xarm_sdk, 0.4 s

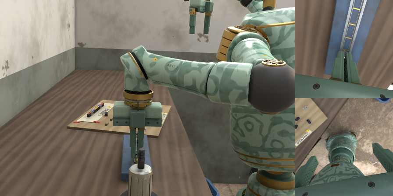R 394 -118 1172, 0 0 -100, 0 -100 0, 110. L 213 509 895, 0 -1 -100, -78 -63 1, 3. Camera -229 1091 1205, 57 -79 -23, -81 -59 5
right.set_servo_cartesian([394.4, -118.0, 1171.5, -180.0, 0.1, 0.0])
right.set_gripper_position(850)
left.set_servo_cartesian([212.9, 509.3, 894.9, 179.6, -0.4, -50.9])
left.set_gripper_position(24)

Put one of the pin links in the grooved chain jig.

right.set_servo_cartesian([394.2, -118.0, 1171.5, -180.0, 0.1, 0.0])
left.set_servo_cartesian([210.7, 509.1, 892.5, 179.6, -0.4, -50.9])
left.set_gripper_position(4)
